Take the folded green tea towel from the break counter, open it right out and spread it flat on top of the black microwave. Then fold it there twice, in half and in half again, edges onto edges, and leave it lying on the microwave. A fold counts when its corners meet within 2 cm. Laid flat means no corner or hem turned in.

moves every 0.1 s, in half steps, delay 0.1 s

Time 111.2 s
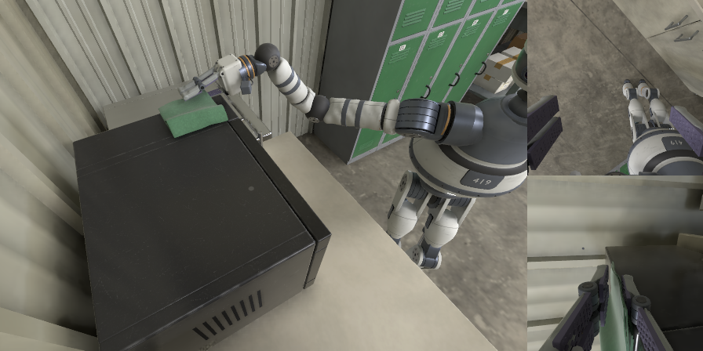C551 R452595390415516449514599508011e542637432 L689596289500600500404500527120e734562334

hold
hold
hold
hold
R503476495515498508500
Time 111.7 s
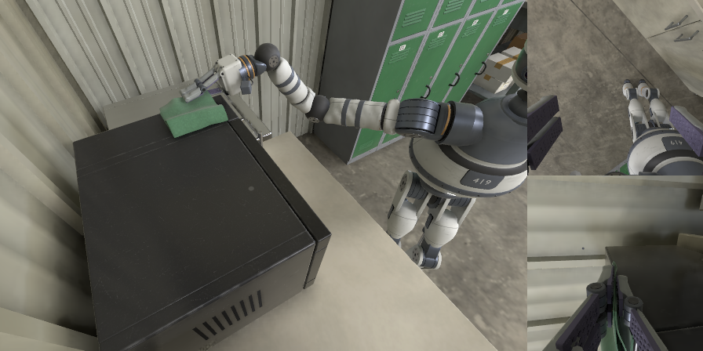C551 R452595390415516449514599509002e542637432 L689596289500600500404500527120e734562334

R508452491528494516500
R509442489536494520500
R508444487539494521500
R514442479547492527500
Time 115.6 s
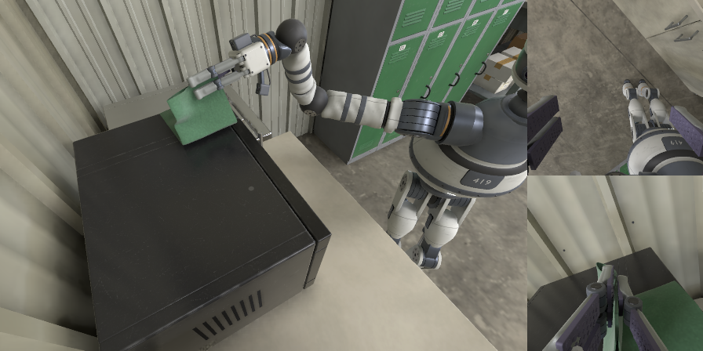C551 R464575370417516447462553576002e536624424 L689597289500600500404500527120e734562334

R479526532449506468500
R482530529449506468500
R484532528449508468500
R484534527447506467500
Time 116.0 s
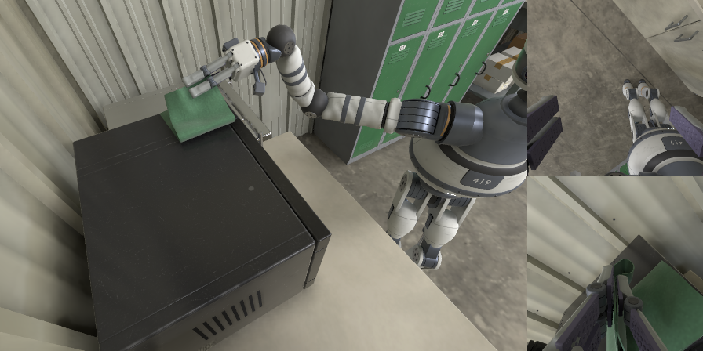C551 R460581377417515445482585550002e538629427 L689597289500600500404500527120e734562334

R482540527444506466500
R482544527442506464500
R488540521455506471500
R494530513470504480500
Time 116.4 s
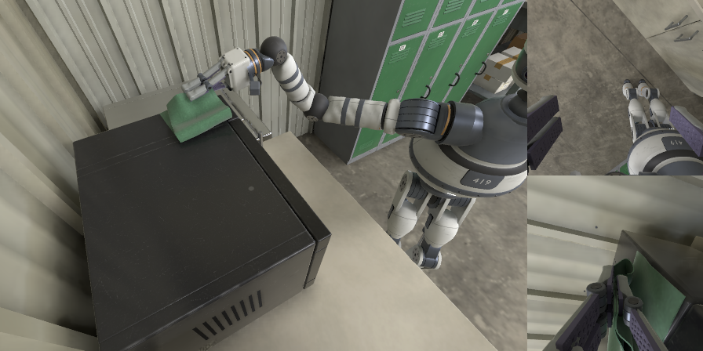C551 R457589382418512444505599514002e541636430 L689596289500600500404500527120e734562334

R497516505486502490500
hold
R498500501499500498500
hold
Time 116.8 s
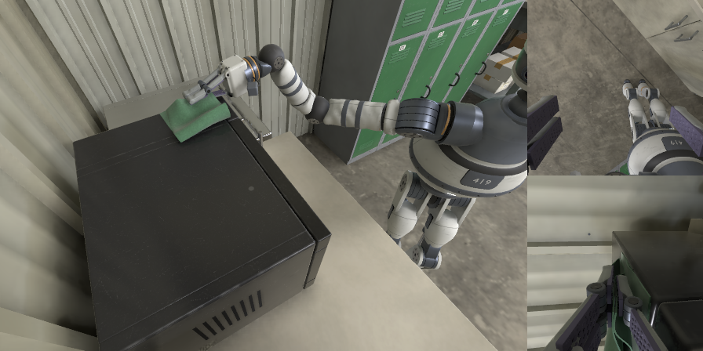C551 R456592383418512444510599507002e541638431 L689596289500600500404500527120e734562334

hold
R502498499509500508500
R501498497520498515500
R501498497523496520500
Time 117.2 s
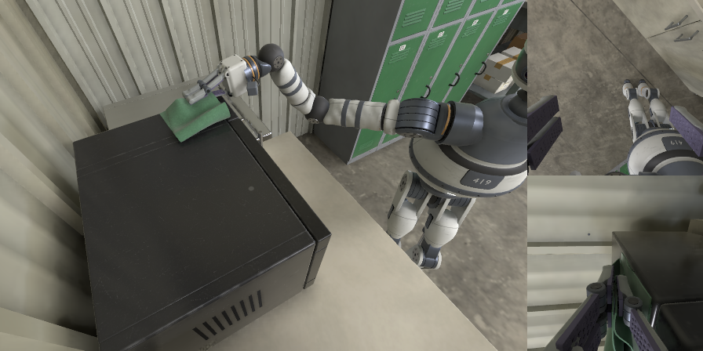C551 R456591383418512444505599514002e542638431 L689596289500600500404500527120e734562334

R499498498523496520500
R499498498523496518500
R501498497523496518500
R501498497523498518500
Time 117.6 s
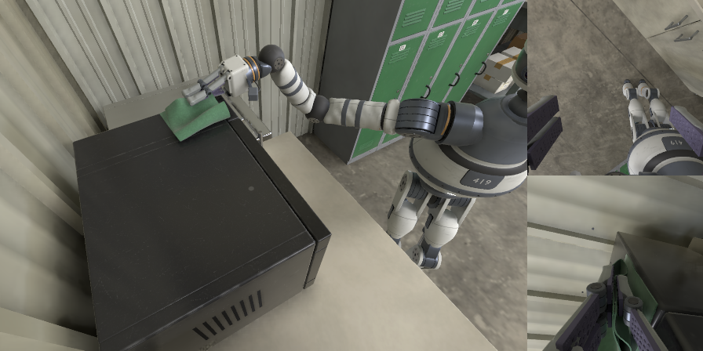C551 R456591382418511443493596529002e542637432 L689596289500600500404500527120e734562334

R499500498523498518500
R499500498523498520500
R500500500523496520500
R500500500525496517500
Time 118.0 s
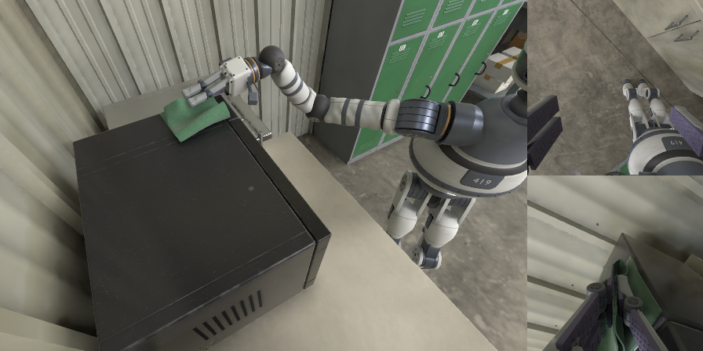C551 R456591382418509444478586546002e543637433 L689597289500600500404500527120e734562334

R499500498522498516500
R499500498514500510500
R500500500
hold
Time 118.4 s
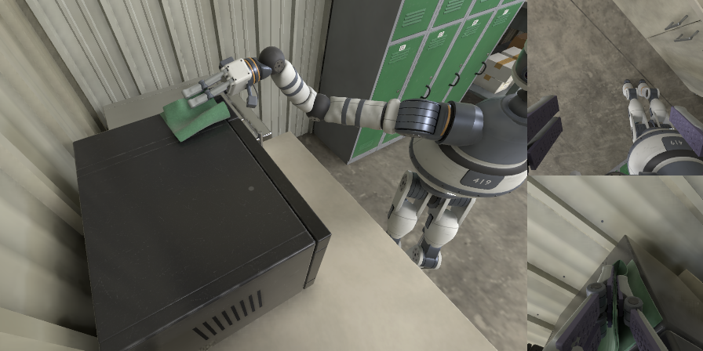C551 R456591382418509444471579555002e543637433 L689596289500600500404500527120e734562334

hold
R503494495501500502515
R505490490
R504492492
hold
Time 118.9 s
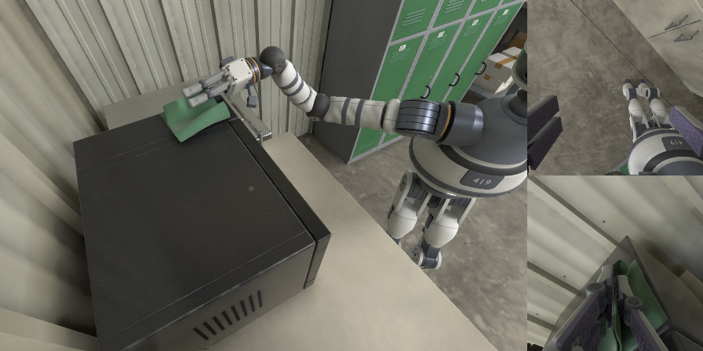C551 R457589381418509444471578555014e542636433 L689597289500600500404500527120e734562334

hold
R499500503
R494498513
R485498526
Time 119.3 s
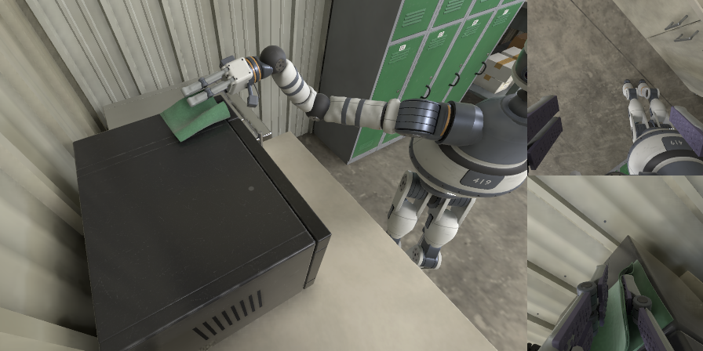C551 R457589381418509444471578555017e542636433 L689596289500600500404500527120e734562334

R481498532
R480494534499500496508
R483474539491502484500
R492456547484506472515
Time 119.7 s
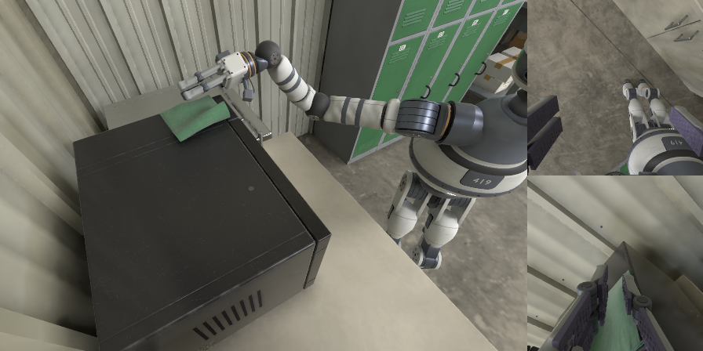C551 R452587389418511444475581553017e541633431 L689597289500600500404500527120e734562334

R525456542482510466500
R558464536484510463519
R575466534484510463500
R575466534484512463506
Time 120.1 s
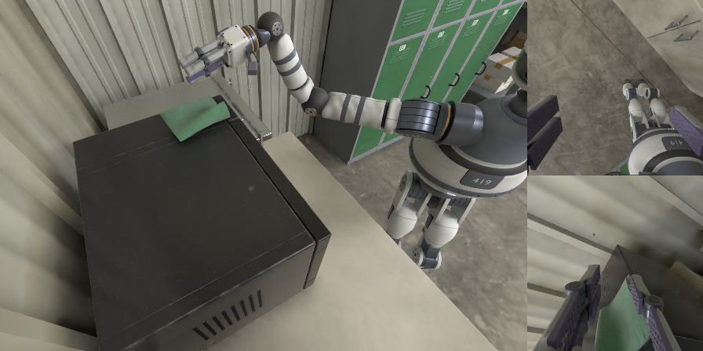C551 R460579397419523446496590544038e537625426 L689597289500600500404500527120e734562334

R575468534486512463500
R571470531487510466500
R546482518491506478500
R517494507
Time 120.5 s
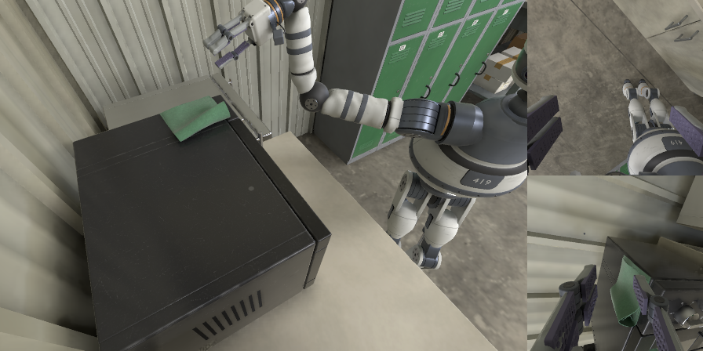C551 R476572404423537448522592533045e535616419 L689597289500600500404500527120e734562334

hold
hold
hold
hold
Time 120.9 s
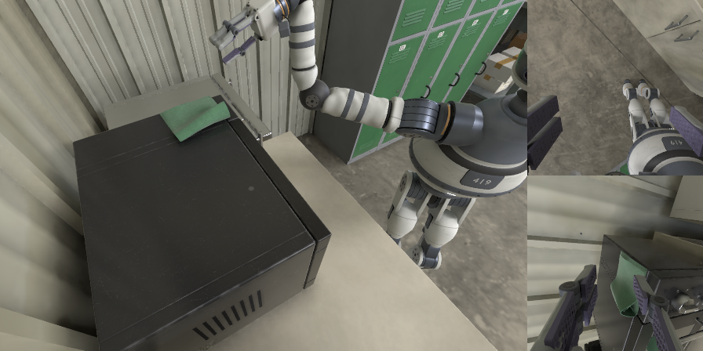C551 R476572404423537448523592532045e535615419 L689596289500600500404500527120e734562334

hold
hold
hold
hold
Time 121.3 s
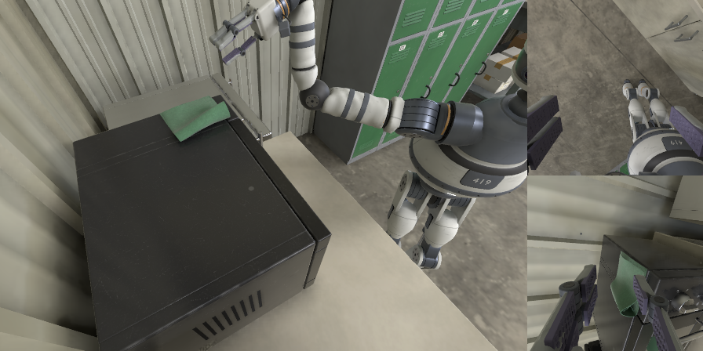C551 R476572404423538448523592532045e535615419 L689596289500600500404500527120e734562334

hold
hold
hold
hold
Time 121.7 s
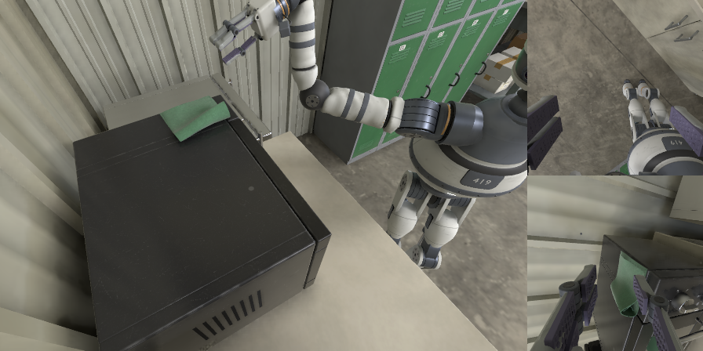C551 R476572404423538448523592532045e535615419 L689596289500600500404500527120e734562334

done
